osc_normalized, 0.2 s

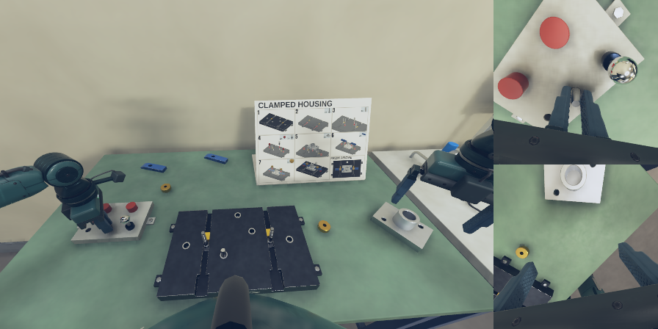R 322 -397 187, 1 0 -100, -63 -78 -1, 110. L 424 374 38, -1 0 -100, -86 -51 1, 15. Base. Head -3 40. Camera 114 -5 503, 77 -4 -64, -6 -100 0

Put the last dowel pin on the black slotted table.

[0.000, 0.000, 0.000, 0.000, 0.000, 0.000, -1.00, 0.000, 0.000, 0.000, 0.000, 0.000, 0.000, 1.00, 0.000, 0.000, 0.000, 0.000, 0.000]
